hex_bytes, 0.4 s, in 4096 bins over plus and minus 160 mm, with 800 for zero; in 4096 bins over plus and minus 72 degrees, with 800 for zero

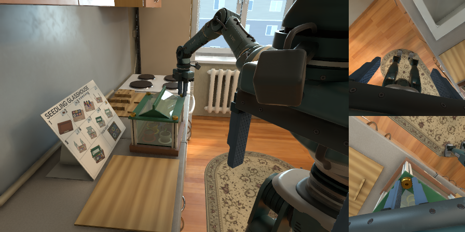R 50 400 1130, -1 100 0, 67 1 -74, 24. L 116 167 190, 0 100 0, -58 0 82, 110. Base. Camera 596, 1 42 91, 100 -2 0

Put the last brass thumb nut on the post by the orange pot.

8008078017FB7FDD28FF3800800800800800800000800800800
